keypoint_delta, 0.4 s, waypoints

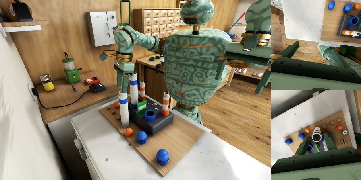R -72 281 531, -15 98 -9, -47 1 88, 53. L 330 206 398, -8 100 -5, -54 -1 84, 110. Camera 516, -2 49 87, 100 4 0

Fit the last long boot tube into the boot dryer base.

R502562502500499499499499499 L500500500500500500500500501
